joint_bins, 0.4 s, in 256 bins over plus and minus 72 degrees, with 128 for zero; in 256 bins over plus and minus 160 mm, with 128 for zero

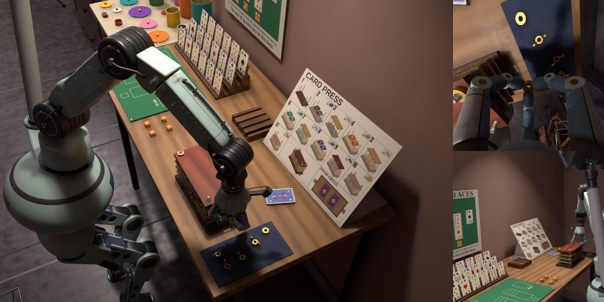R joints 57 33 89 10 53 78, 287 -459 90, 0 0 -100, -77 -64 0, 15, tips 0 -16 132, 13 8 132, -14 8 132. Torso joints 228. Base. Camera -50 -1092 1079, 32 63 -71, 89 -45 0

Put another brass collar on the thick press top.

128 105 149 128 130 129 0 128 128 128 128 128 128 128 128 128 128 128 128 128
